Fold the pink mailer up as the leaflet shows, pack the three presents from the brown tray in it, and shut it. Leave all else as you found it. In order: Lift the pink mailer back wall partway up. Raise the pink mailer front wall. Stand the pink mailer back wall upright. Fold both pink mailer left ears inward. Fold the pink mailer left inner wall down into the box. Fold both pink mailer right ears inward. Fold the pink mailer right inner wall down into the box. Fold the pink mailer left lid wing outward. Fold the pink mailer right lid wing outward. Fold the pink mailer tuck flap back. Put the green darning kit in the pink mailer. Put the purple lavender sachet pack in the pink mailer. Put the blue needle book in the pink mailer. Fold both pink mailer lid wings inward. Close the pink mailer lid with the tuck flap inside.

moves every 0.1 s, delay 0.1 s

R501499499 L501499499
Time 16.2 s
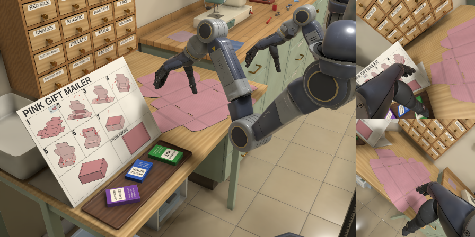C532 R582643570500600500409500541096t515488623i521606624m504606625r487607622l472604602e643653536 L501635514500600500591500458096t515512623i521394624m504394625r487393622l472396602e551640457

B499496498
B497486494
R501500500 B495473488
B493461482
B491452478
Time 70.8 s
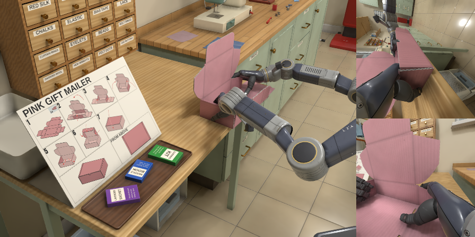C532 R560680589439563452421461548073t532509625i521598625m504597626r488592622l473593608e679665566 L535680540446575538443500418013t518463624i521438624m504431624r488436621l472411609e583645435

hold
hold
L498502501500500500500l500501500
hold
Lt500491497l500501500
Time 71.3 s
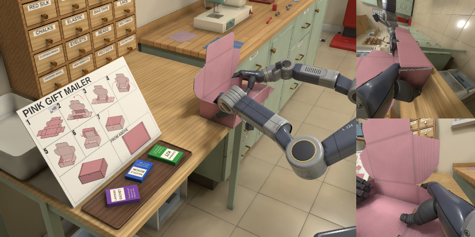C532 R560680589440564452421461548073t532509625i521598625m504597626r488592622l473593608e679665566 L535680539448578535444499417011t517460623i521438624m504431624r488436621l472413609e582643435

Lt499493498
Ll500501500
R500516494
Lt499492497l500501500
hold
L503509502503502503500l500501500
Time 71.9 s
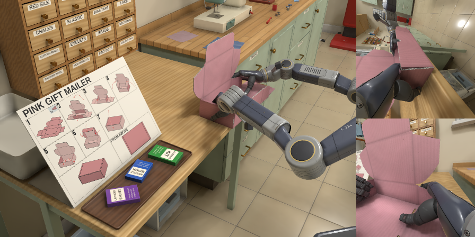C532 R560680589440564452421461548073t533509625i521597625m504597626r488592622l473593608e679665566 L534680539447576536444500417011t517460623i521438624m504431624r488436621l472414609e583644435

L505518503505504506500
L505521503504504506500
Ll500501500
hold
R498517495
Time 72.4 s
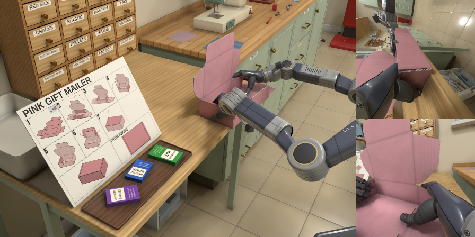C532 R560680589439564452421461548072t532510625i521597625m504597626r488592622l473593608e679665566 L535680540445574539443501418014t516464624i521438624m504431624r488436621l473416609e584646435

Ll500501500
hold
L498502501500500500500
hold
Ll500501500
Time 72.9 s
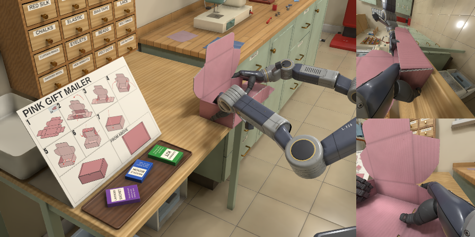C532 R560680589440564452421462548073t533509625i521597625m504597626r488592622l473593608e679665566 L534680540447577536443499418012t516461623i521438624m504431624r488436621l473417609e583644436

hold
hold
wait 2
Ll500501500
L502506502502502502500
L504514502504503504500
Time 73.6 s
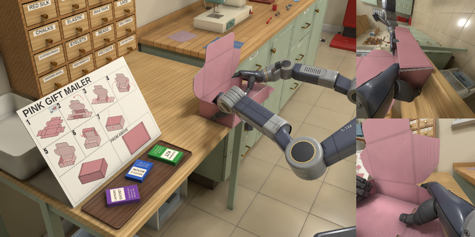C532 R560680589440564452421462548073t533509625i521597625m504597626r488592622l473593608e679665566 L534680540446575537443500418012t517461623i521438624m504431624r488436621l472418609e583645435

L505520502505504506500
L505521502l500501500
R499517494
hold
Ll500501500
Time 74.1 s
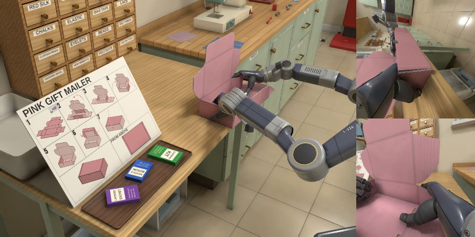C532 R560680589440564452421461548072t533510625i521597625m504597626r488592622l473593608e679665566 L535680540445574539443501418015t516464624i521438624m504431624r488436621l472419609e584646435

hold
hold
Ll500501500
hold
hold
Ll500501500
hold
hold
Ll500501500
hold
hold
Ll500501500
hold
hold
Ll500501500
hold
hold
Ll500501500
hold
hold
Ll500501500
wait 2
Ll501501500
hold
R498516495502499498500t487485499
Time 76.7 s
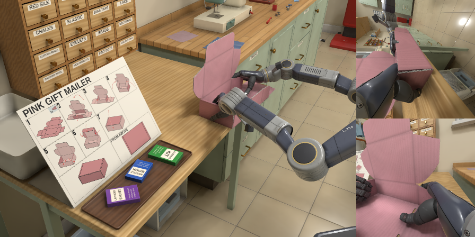C532 R560680589440564452421461548072t533510625i521597625m504597626r488592622l473593608e679665566 L535680540445574539443500418015t515464624i521438624m504431624r488436621l473425609e584646435

R497506497499502494500t487484499i500501500m500502499r500503500l500502499 L501518502504504505500t500493498i500499501r500499500l500502500
R496496500496506489500t487481499i500505500m500505500r500509500l499507497 L501517503504505505500t500502500i500496502m500501501r500497500l500503500
R496489503494508488500t487483499i500504501m500507500r500510500l500508496 L500516503504505505500t500509500i500495501m500502501r500496500l500504500
R497486509493508489500t489489498i500504500r500509500 L498515502t500510500i500495501l500503500
R501484520492505488500t494496499i500502500r500505500l500505497 L498515501t499509500i500495501
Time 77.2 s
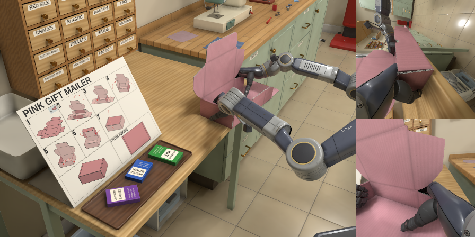C532 R560676590447569451421481559096t518490624i521602625m504603626r488602622l473599605e678661570 L535680542446573542439501420022t515471624i521436625m504432625r488433621l473429609e584646436

R506484530493501488500t497499500 L499515500503502504500t500504500i501495501
R509488531498497489500l499504498 Lt500501500
R509493525505493490500 Li501496501
R508497516509490493500
R507500510512489495500
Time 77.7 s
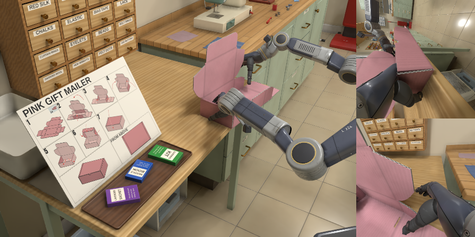C532 R565670604465578448415496553096t515490624i521602626m504604626r487604622l472603603e672648580 L535680542446572543439501421026t515474624i521434625m504433625r488432621l473430609e584647436

R507502508513489495500
R507503508513489495500
R506503507513489496500e499488507 Li500496501
R506503507513489496500
R506503507512490496500 Li500495501
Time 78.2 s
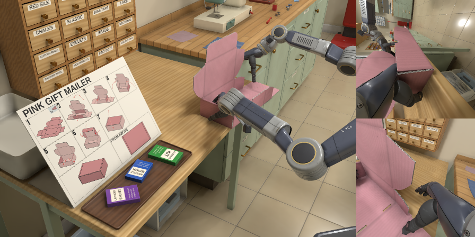C532 R570672609481591464405493532096t515490624i521602626m504604626r487604622l472603603e671642584 L535680542446572543439501421026t515474624i521433625m504433625r488432621l473430609e584646436

R506503507512490496500 Li501496501
R507503506512489496500
R507503506513489496500
R507503507513489495500
R506503506512489495500
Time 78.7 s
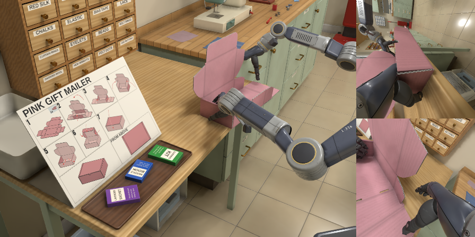C532 R575673614494599485401495510096t515490624i521602626m504604626r487604622l472603603e670638586 L535680542446572543439501421027t515474624i521433626m504433625r488432621l473430609e584646436

R504504503512489496500
R501505499512490496500
R491504486507494498500
R484503473502498499500 Li501496500
R500504471501498499500e509513498
